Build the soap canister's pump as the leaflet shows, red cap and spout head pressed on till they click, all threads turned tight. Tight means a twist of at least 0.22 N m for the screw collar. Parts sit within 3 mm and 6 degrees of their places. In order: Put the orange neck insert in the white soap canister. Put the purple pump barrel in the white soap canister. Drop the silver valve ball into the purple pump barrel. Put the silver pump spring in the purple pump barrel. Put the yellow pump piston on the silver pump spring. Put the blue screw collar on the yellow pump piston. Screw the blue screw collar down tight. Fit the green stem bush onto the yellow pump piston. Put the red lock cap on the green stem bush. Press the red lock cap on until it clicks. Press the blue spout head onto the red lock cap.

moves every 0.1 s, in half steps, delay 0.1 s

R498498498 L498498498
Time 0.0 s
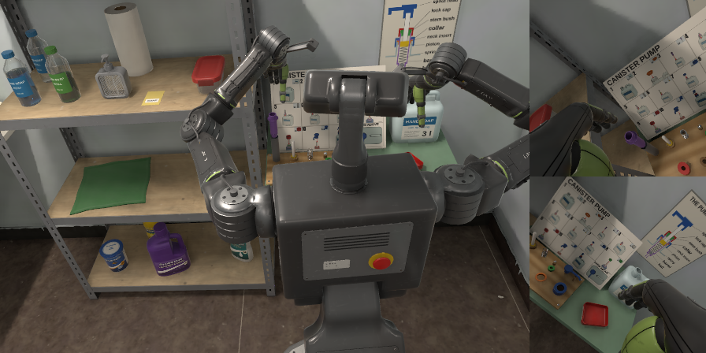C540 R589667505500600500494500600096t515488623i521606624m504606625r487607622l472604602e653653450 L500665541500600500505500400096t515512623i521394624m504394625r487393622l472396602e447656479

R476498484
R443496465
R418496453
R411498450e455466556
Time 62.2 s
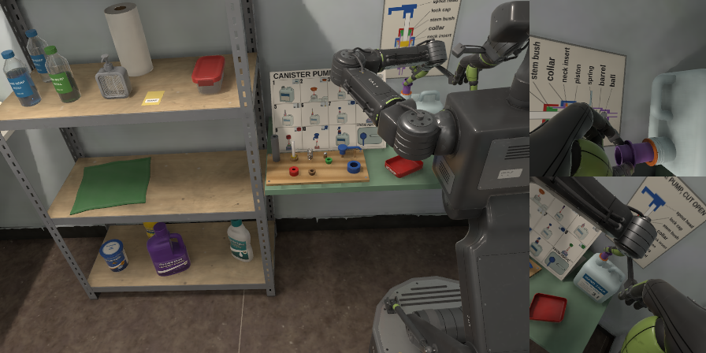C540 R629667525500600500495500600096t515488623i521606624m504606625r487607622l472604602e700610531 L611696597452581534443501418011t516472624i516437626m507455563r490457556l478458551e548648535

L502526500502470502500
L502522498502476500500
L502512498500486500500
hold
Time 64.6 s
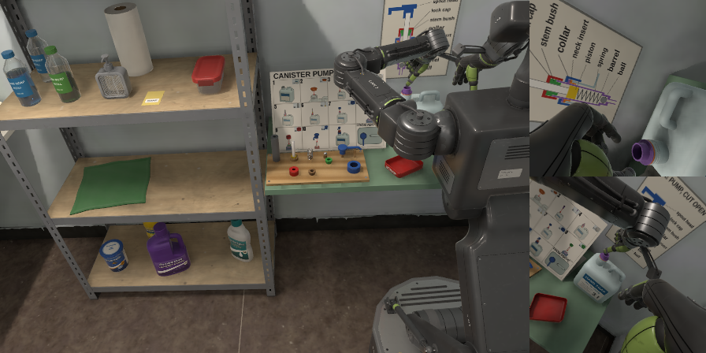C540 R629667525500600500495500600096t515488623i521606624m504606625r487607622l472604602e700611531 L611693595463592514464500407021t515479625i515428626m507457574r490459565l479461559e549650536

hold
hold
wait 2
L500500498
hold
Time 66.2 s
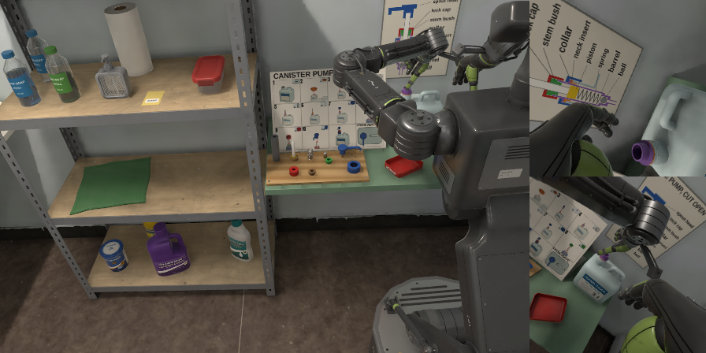C540 R629667525500600500495500600096t515488623i521606624m504606625r487607622l472604602e700611531 L612693595464592514464501407094t515510623i522398625m504404626r490460566l479461559e549649535

hold
hold
hold
hold
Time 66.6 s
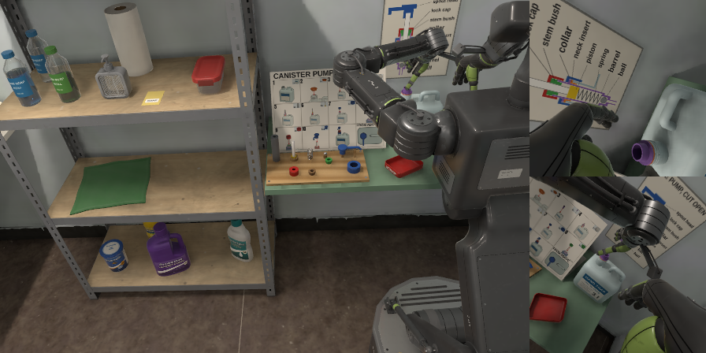C540 R629667525500600500495500600096t515488623i521606624m504606625r487607622l472604602e700611531 L612693595464592514464501407096t515512623i524394624m506394626r490460566l479461559e549649535

L499480496t500489501i500517501m500512499
L491466493498502498500
L466476485499504496500t500486501i500515501m500511500
L437498474497506493500t500488500i500513500m500512500
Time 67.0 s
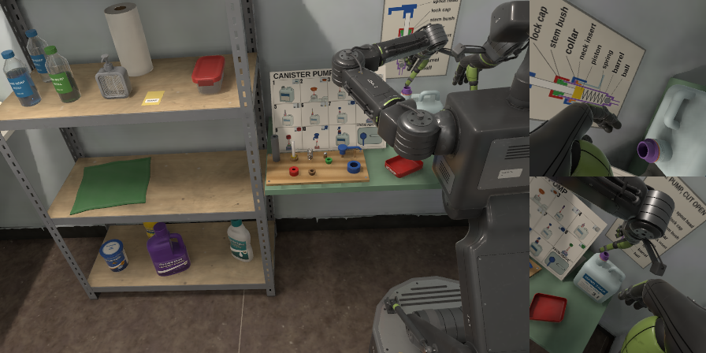C540 R629667525500600500495500600096t515488623i521606624m504606625r487607622l472604602e700611531 L610689594465593514463501407080t515502624i524410625m506405625r490460566l479461559e548648535

L418520467495508491500t500487500i500513500m500512500
L411534464495508491500t500487500i500512500m500512500e408522441
L412542464495510491500t500488500i500511500m500512500
L414544464494512489500t500490500i500505500m500512500
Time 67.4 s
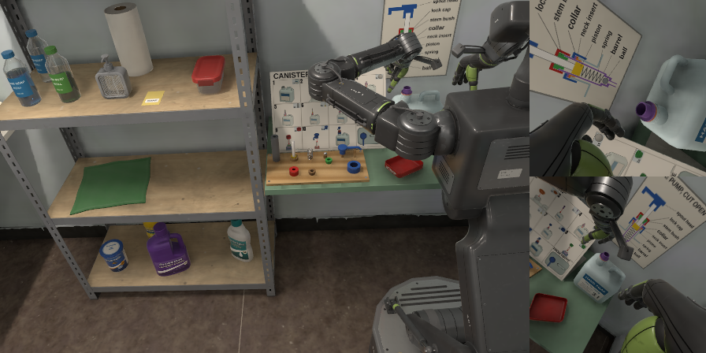C540 R629667525500600500495500600096t515488623i521606624m504606625r487607622l472604602e700611531 L593694587472595514458500409050t515487625i524424625m506418625r490460566l479461559e530651525

L416548465494512489500t500491500i500504500m500507500
L416550467494510489500t500498500i500503500m500501500r500500499
L418552467494510489500t500498500i500502500m500503500
L420552467494512489500t500496499i500502499
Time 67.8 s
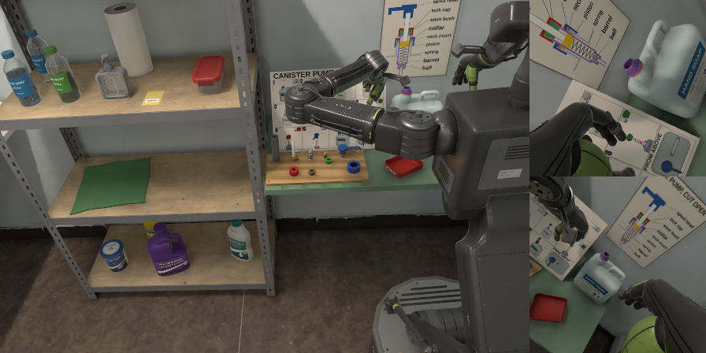C540 R629667525500600500495500600096t515488623i521606624m504606625r487607622l472604602e700611531 L575705580481598511451500413035t515478625i524430625m506427625r490460566l479461559e513658508

L420554467493512491500t500489498i499504499m500507499r500499498l500500498
L420556469491512491500t500497499i500501500m500501499r500499500l500501500
L422558470492512489500t500502501i500498501m500499500r500500501
L424560470493510491500m500498501l500500501
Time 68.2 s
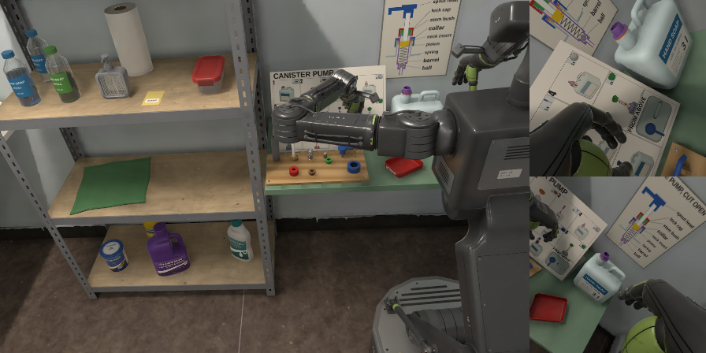C540 R629667525500600500495500600096t515488623i521606624m504606625r487607622l472604602e700611531 L557718573490599507443500418025t515472623i523433625m506432624r490459565l479461559e505662491

L428562471493510491500t500503501
L430566471493510491500
L437564474493510493500
L448560480495508495500
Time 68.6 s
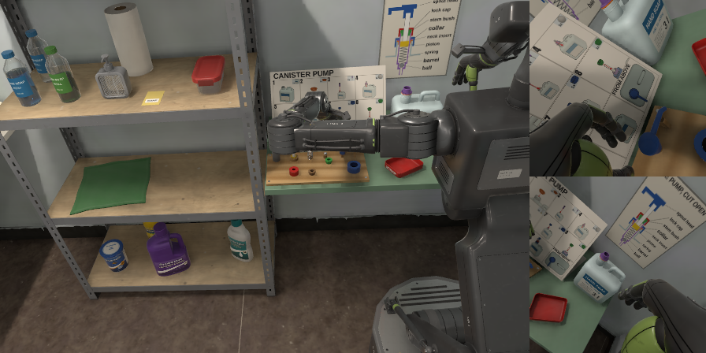C540 R629667525500600500495500600096t515488623i521606624m504606625r487607622l472604602e701611531 L542732567497600502437500422031t515476625i524430625m506430626r490460566l478461559e501663481

L468550487496506497500
L483540491496504497500
L495520495e501498506
Le500494502
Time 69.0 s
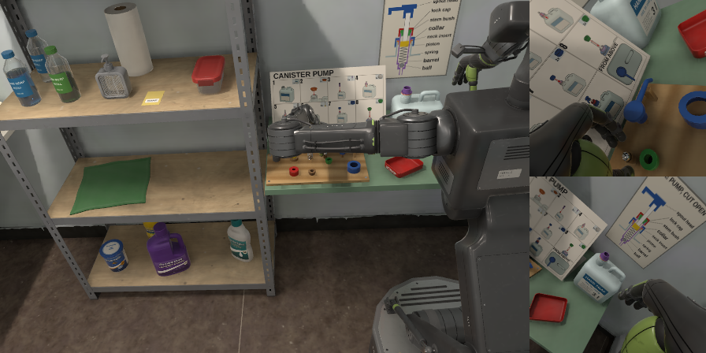C540 R629667525500600500495500600096t515488623i521606624m504606625r487607622l472604602e701611531 L535743564501600499434500425031t515476625i524430625m506430626r490460566l478461559e502666480

hold
hold
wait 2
L504496501
hold
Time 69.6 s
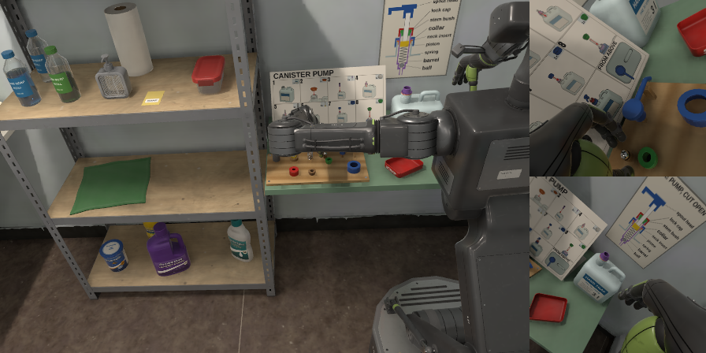C540 R629667525500600500495500600096t515488623i521606624m504606625r487607622l472604602e701611531 L535743564500600499434500425031t515476625i524430625m506430626r490460566l478461559e502666481

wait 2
L502498498
L502504498
L502508498
L502510498502502500500
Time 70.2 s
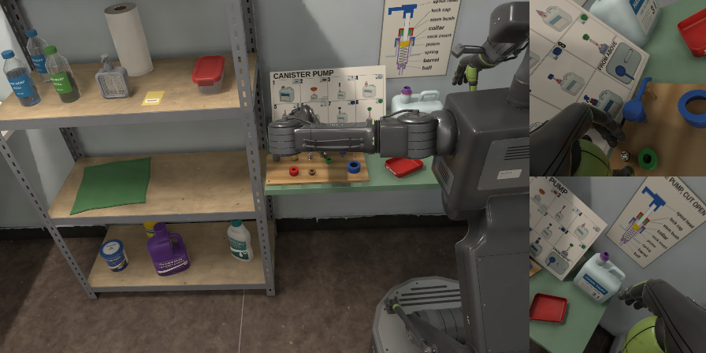C540 R629667525500600500495500600096t515488623i521606624m504606625r487607622l472604602e701611531 L535743564500600499434500425031t515476625i524430625m506430626r490460566l478461559e502666481

L502508498
L502508498
L502506498
L502506498
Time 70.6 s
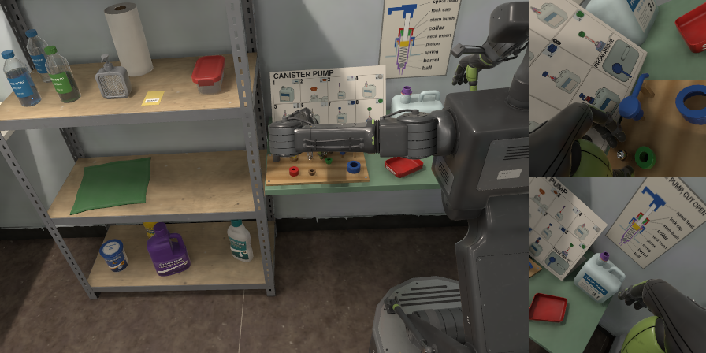C540 R629667525500600500495500600096t515488623i521606624m504606625r487607622l472604602e701611531 L535746564500600500433500425031t515476625i524430625m506430626r490460566l478461559e502667481

L500506498
L500506498
L502506498
L502498498
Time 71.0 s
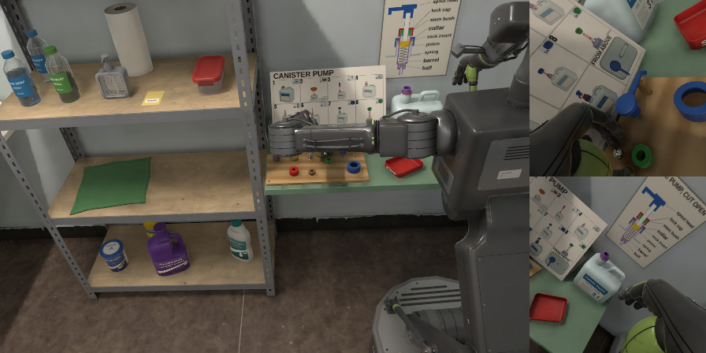C540 R629667525500600500495500600096t515488623i521606624m504606625r487607622l472604602e701611531 L535748564500600500433500425031t515476625i524430625m506430626r490460566l478461559e502667482

hold
hold
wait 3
L502496498t500498500i500501500m500502500
L501486496t500494500i500505500m500505500
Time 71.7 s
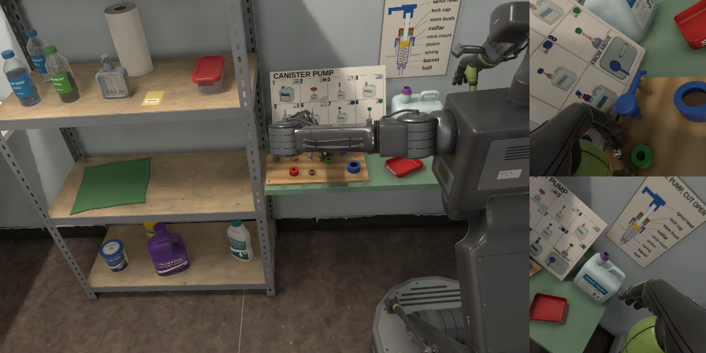C540 R629667525500600500495500600096t515488623i521606624m504606625r487607622l472604602e701611531 L535748564500600500433500425031t515476625i524430625m506430626r490460566l478461559e502667482

L501476496500498502500m500505500
L501480496t500495500i500505500m500506500
L502490498500500500500t500495500i500505500m500506500
Lt500496500i500505500m500506500
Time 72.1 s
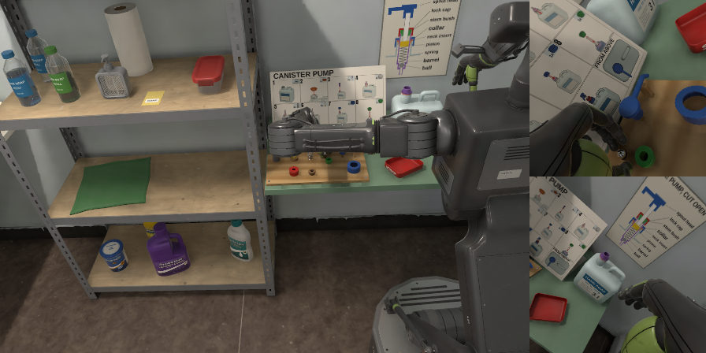C540 R629667525500600500495500600096t515488623i521606624m504606625r487607622l472604602e701611531 L535745564499600500434499425019t515470625i524436626m506437626r490460566l478461559e502666481

L502498498t500495500i500506500m500506500
Lt500495500i500506500
Lt500499500i500501500m500501500
Lt500495498i500503499m500503498r500500499
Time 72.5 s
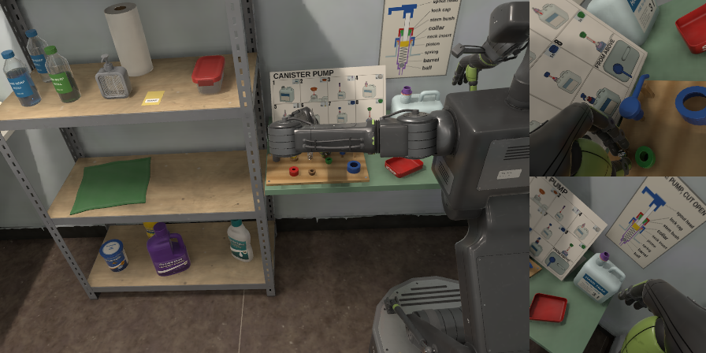C540 R629667525500600500495500600096t515488623i521606624m504606625r487607622l472604602e701611531 L535745564500600500434500425007t516465625i524443626m506443626r490460566l478461559e502666481

Lt500493498i499503499m500505498r500500497l501500497
Lt500496499i500502500m500503499
Li500501499m500504498r500500497
Lt500496499i500502499m500504498r500500497l500500498
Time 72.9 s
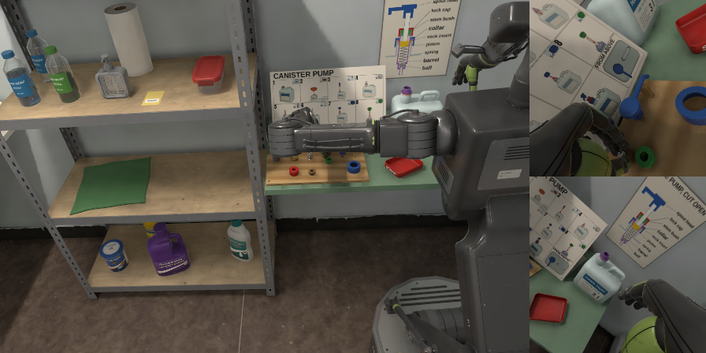C540 R629667525500600500495500600096t515488623i521606624m504606625r487607622l472604602e701611531 L535745564500600500434500425005t516463624i524443626m506443626r490460563l479461557e502666481

Lt500495498m500505498l500500498
L502492498r500500497l500500498
L508470501500496500500l501499498
L517444505500492500500i499502499r500499498
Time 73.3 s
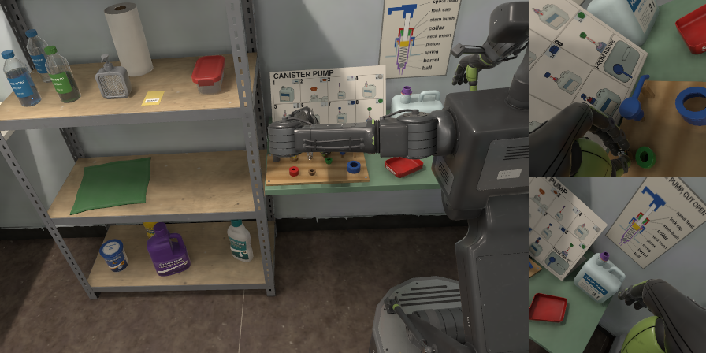C540 R629667525500600500495500600096t515488623i521606624m504606625r487607622l472604602e701611531 L535744564500600500434500425004t516463624i524444625m506443626r490460560l479461555e502666481

L537424512500486500500l500499498
L553416520500482500500r500499499
L568418529500480500500t500494498r500499499l500499499
L576426530500480500500t500493498i500502499r500499498l500499499
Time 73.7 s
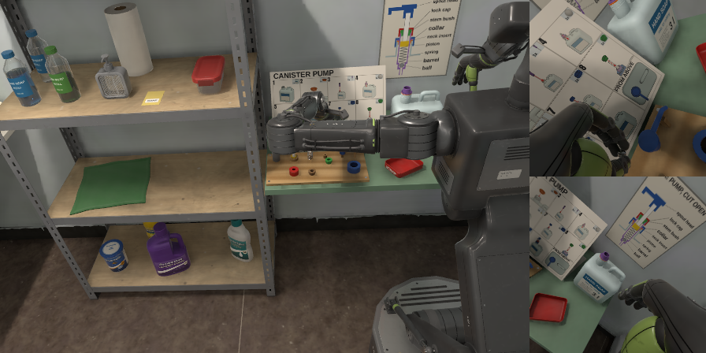C540 R629667525500600500495500600096t515488623i521606624m504606625r487607622l472604602e701611531 L544728568500600500443500418004t516463624i523444625m506444625r490459559l479459553e501663480

L582432533500478500500t500492498m499505498l500499499
L584436533500476500500i499503500r499499498e521484562
L586440534500476500500l500500499
L588442534500476500500i499504499m500506497r499499499
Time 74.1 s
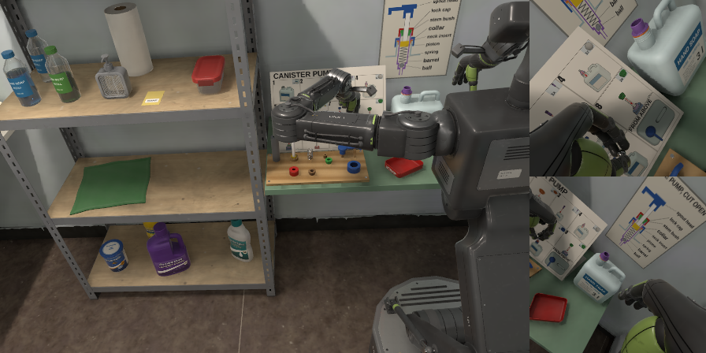C540 R629667525500600500495500600096t515488623i521606624m504606625r487607622l472604602e701611531 L561714575500600500457500410003t516462624i523444625m506444625r490458557l478458551e504661491

L588446534500476500500
L590448534500476500500t500495499i500502499m500504498r500499500
L591452537500478500500l501500501
L593456537500478500500r500500501e568476581
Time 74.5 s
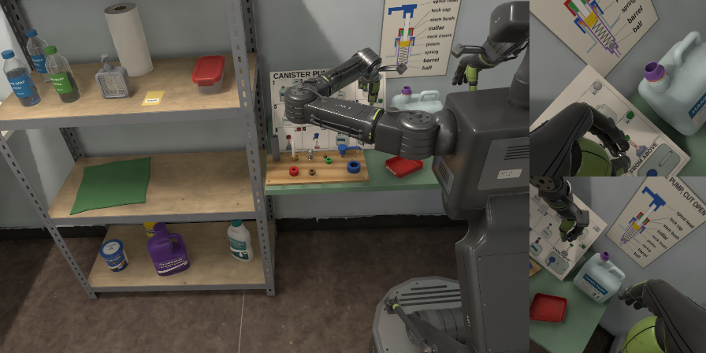C540 R629667525500600500495500600096t515488623i521606624m504606625r487607622l472604602e700611531 L580703583500600499473499404004t516463624i523445625m506444625r490457556l478458551e513658508

L595460537502478500500e577476579
L595466537502478500500e580480571
L592476535500482500500e585480564
L582488531500484500500
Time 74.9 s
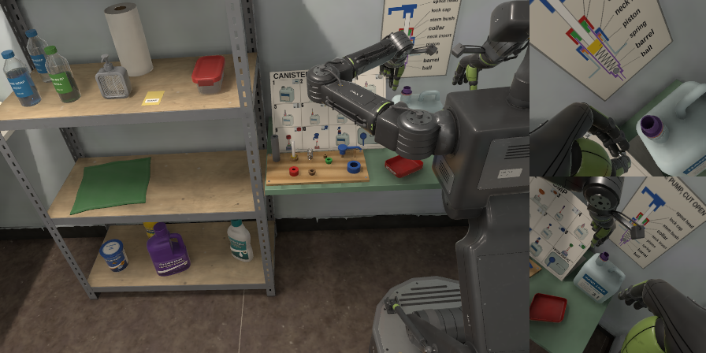C540 R629667525500600500495500600096t515488623i521606624m504606625r487607622l472604602e700610531 L600696592500600500489499401004t516463624i524444625m506444625r490457557l479458552e529653525

L559506521502488500500
L534516513502492500500
L514516504
hold
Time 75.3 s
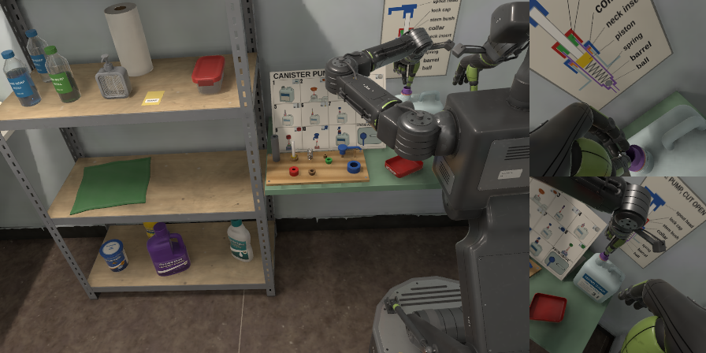C540 R629667525500600500495500600096t515488623i521606624m504606625r487607622l472604602e700611531 L611698596499600499497499400004t516463624i524444625m506444625r490457557l479458552e543652533

hold
hold
hold
Lt499494498
hold
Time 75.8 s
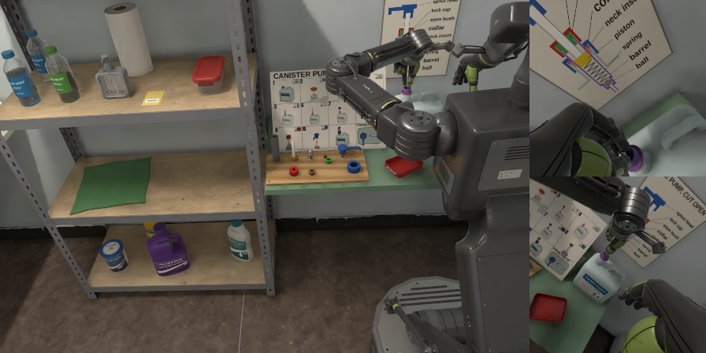C540 R629667525500600500495500600096t515488623i521606624m504606625r487607622l472604602e700611531 L611698596499600500497500400004t516463624i524444625m506444625r490457557l479458552e543653533

hold
hold
L502500498t499497499i500501500m500502499
Lt501500500i500500501m500501500
L503500496t500502500i500498500m500498500
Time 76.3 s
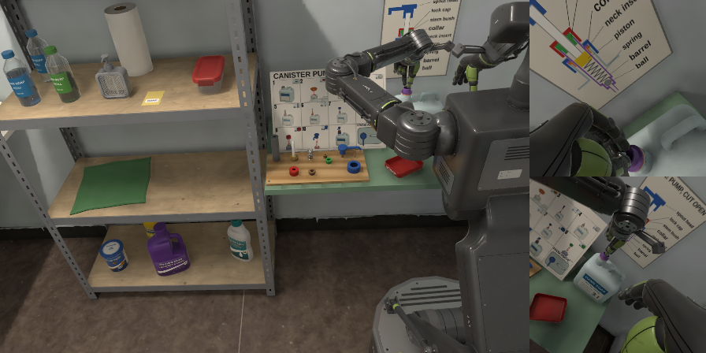C540 R629667525500600500495500600096t515488623i521606624m504606625r487607622l472604602e700611531 L611698596499600500497500400004t516463624i524444625m506444625r490457557l479458552e543653533

Lt500504500i500496500m500496500
L500498498t499509500i501489500m500490500r500500502l500501502
Li500491500m500491500r500502504l500502503
Lr500500504l501502503
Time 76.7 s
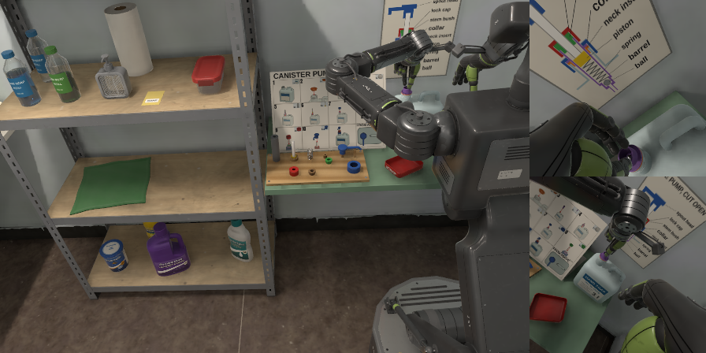C540 R629667525500600500495500600096t515488623i521606624m504606625r487607622l472604602e700611531 L611698596499600500497500400013t516468624i524440625m506439625r490458558l479459552e543653533

Lt500502500r500499504l501502503
Lr500499503l501501503
L497496495t500505500i500495500m501495500r500500502l500500502
L479488489500504500500t500507500i500493500m501493500l500500502
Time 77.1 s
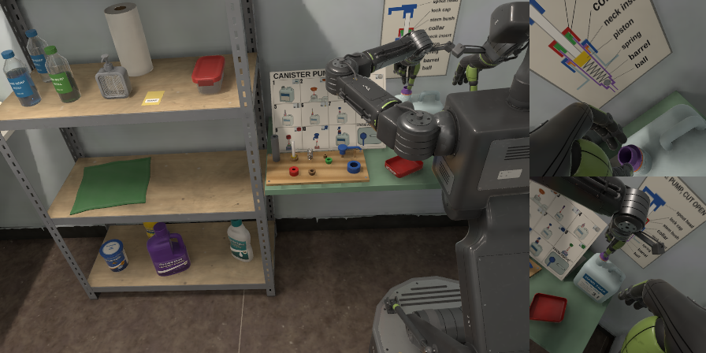C540 R629667525500600500495500600096t515488623i521606624m504606625r487607622l472604602e700611531 L611698596499600500497500400024t515473624i524434625m506433625r490458563l479461556e543653533

L456480481500506500500t500506500r500501501
L425488472500510500500l500500502
L406504465500514500500r500501501e414504440
L397518462500516500500r500501501
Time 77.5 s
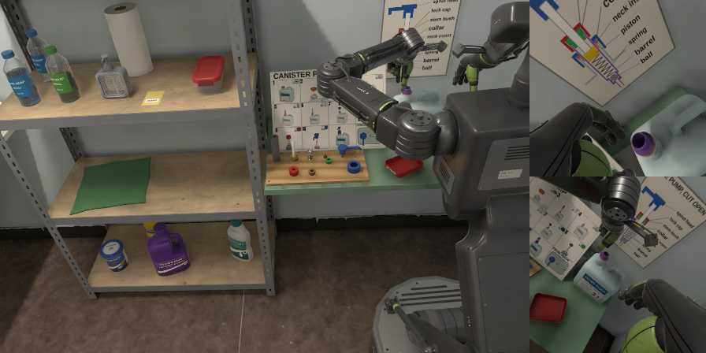C540 R629667525500600500495500600096t515488623i521606624m504606625r487607622l472604602e700611531 L602696593499600500493500400037t515479624i524427625m507426625r490459564l479461559e534653528

L398522464500516500500
L400528464498516500500r500501501
L402530465500516500500
L403532463500516500500
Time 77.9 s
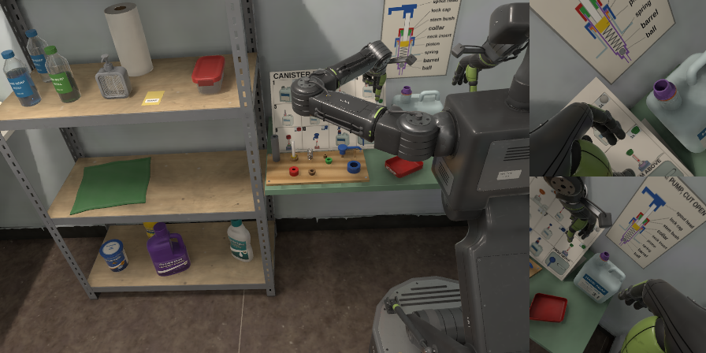C540 R629667525500600500495500600096t515488623i521606624m504606625r487607622l472604602e700611531 L580701585500600500481500402038t515480624i524427625m507426625r490460565l478461559e516656511

L403534463500518500500e451510413
L404536465500518500500e460504419
L404538465500516500500
L404544465500516500500
